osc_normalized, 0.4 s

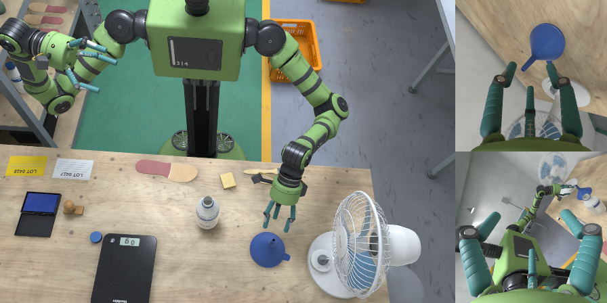R 315 -191 495, 23 96 -14, 88 -27 -40, 102. L 560 270 149, 57 -11 -82, -81 8 -58, 58. Camera 891 82 1202, -47 3 -88, -5 100 6

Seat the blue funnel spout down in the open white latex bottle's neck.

[0.000, 0.000, 0.000, 0.000, 0.000, 0.000, -1.00, 0.020, 0.002, -0.030, 0.024, -0.001, 0.010, -0.13]
